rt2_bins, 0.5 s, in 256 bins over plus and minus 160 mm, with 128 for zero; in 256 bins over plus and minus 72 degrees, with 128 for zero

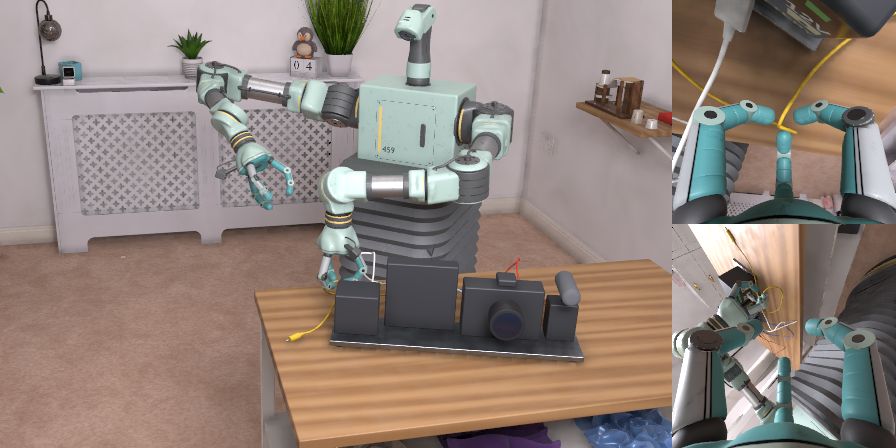R 415 -216 191, 26 70 -67, -93 -2 -38, 56, tips 0 -36 147, 32 18 146, -31 18 147. L 530 13 52, 0 0 -100, 99 -17 0, 24, tips 0 20 133, 17 -10 132, -17 -10 133. Base. Camera 2039 725 854, -84 -40 -36, -44 90 2

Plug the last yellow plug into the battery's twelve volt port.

0 128 128 128 128 128 128 155 128 128 128 128 128 128 128 128 128 128 128 128 128 128 128 229 128 124 128 124 129 128 131 130 128 128 128 128
